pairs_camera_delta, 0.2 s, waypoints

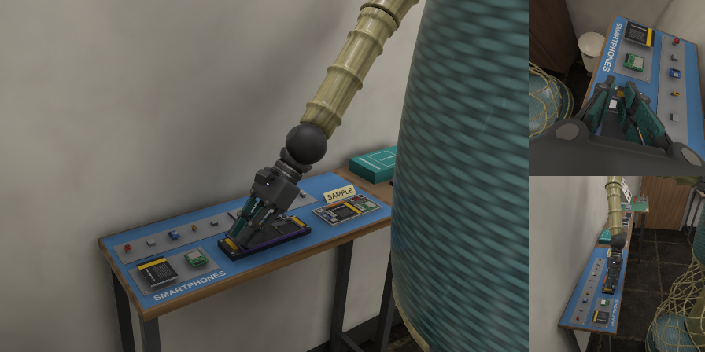R -43 125 1033, -56 83 4, -54 -40 74, 17. Camera 636, 2 -89 -46

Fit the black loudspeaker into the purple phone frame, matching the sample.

position x=+0 y=+0 z=-1 rotation rx=+0.0 ry=+0.3 rz=-0.1 grip=+5
